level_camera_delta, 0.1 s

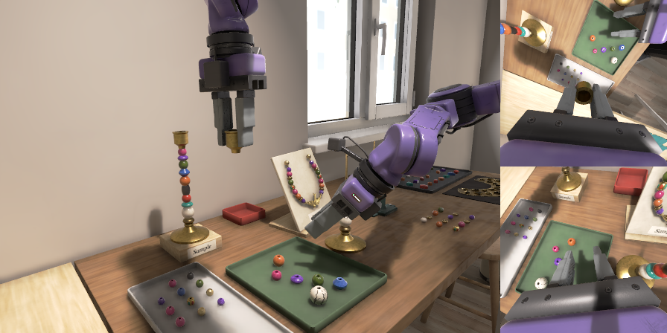R 118 246 575, -63 71 30, 42 -1 91, 37. L -26 64 507, 0 100 0, 82 0 -58, 30. Base. Camera 332, -1 22 98, 100 5 0

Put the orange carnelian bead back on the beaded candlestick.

R435513499499488501500 L500500500500500500470 B500500500
